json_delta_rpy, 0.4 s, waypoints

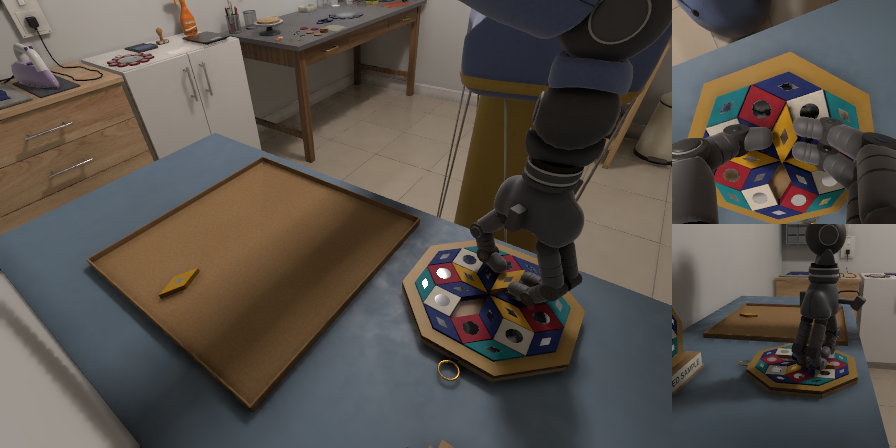R 664 22 29, 1 0 -100, 54 84 0, 20, tips 0 -23 159, 15 19 160, -15 20 161. Camera 1103 -26 461, -67 -38 -64, -46 89 -5

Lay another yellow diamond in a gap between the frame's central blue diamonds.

{"arm": {"position": {"x": -0.9, "y": 0.2, "z": -4.5}, "rotation": {"roll": 0.0, "pitch": 0.2, "yaw": 0.2}, "grip": 0.04, "thumb": {"thumb_x": 0.0, "thumb_y": 4.5, "thumb_z": -2.1}, "index": {"index_x": 0.0, "index_y": -1.7, "index_z": -0.7}, "middle": {"middle_x": 0.0, "middle_y": -3.6, "middle_z": -1.6}}}
